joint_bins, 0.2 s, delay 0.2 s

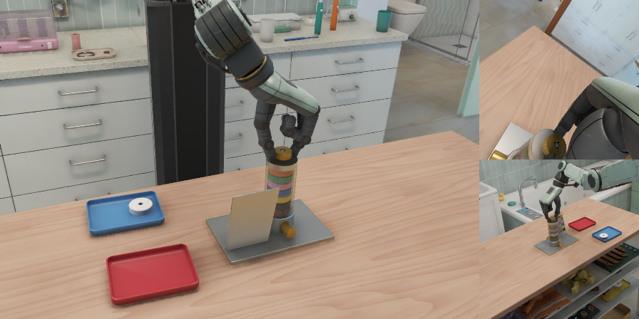R joints 9 57 32 37 -95 -98, 754 18 1025, 0 0 -100, -2 100 0, 14, tips 20 32 148, 21 77 150, 9 54 76, -14 52 68. Torso joints 769. Camera 1489 -292 1438, -84 26 -48, 28 96 3

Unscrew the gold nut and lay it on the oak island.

128 123 138 129 128 136 34 128 128 128 128 128 128 128 128 128 128 128 128 128
